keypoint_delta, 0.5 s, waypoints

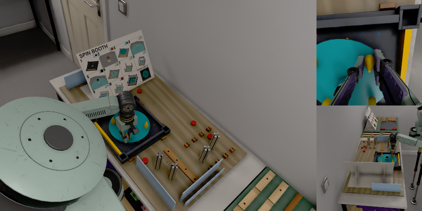R -61 964 662, 0 100 1, -81 0 -59, 18. Base. Camera 1023, 7 74 67, 100 -9 0

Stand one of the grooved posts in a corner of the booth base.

R500501501513499509487499490 B500500500
